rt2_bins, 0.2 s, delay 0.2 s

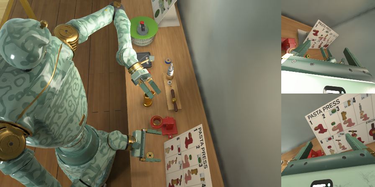R 530 -36 223, 91 22 -36, 17 -97 -18, 110. L 466 148 368, 76 -55 -35, -16 -68 72, 110. Camera 533 -356 1198, -13 50 -85, 97 24 -1

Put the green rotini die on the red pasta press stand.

0 124 127 126 109 153 136 0 129 160 104 163 142 141 0
